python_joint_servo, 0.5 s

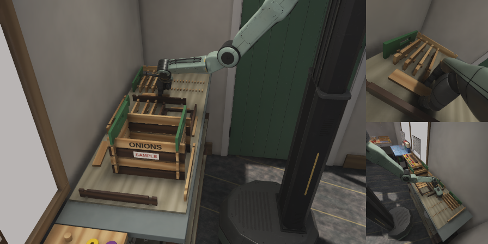R joints 13 29 47 -38 -65 93, 667 -249 31, 14 1 -99, -1 -100 -1, 18, tips 19 28 149, 21 77 150, 8 53 80, -13 49 71. Torso joints 836. Base. Camera 346 1273 948, 10 -81 -58, -99 -12 -1
arm.servo_j([0.233, 0.506, 0.824, -0.661, -1.133, 1.625])
arm.gripper.move(0.018)
arm.move_thumb(0.019, 0.028, 0.149)
arm.move_index(0.021, 0.077, 0.150)
arm.move_middle(0.008, 0.053, 0.080)
arm.move_ring(-0.013, 0.049, 0.071)
torso.move(0.836)
base.move(0.000, 0.000, 0.000)

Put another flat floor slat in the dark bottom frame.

arm.servo_j([0.232, 0.480, 0.910, -0.651, -1.182, 1.588])
arm.gripper.move(0.003)
arm.move_thumb(0.021, 0.048, 0.144)
arm.move_index(0.024, 0.058, 0.144)
arm.move_ring(-0.013, 0.045, 0.071)
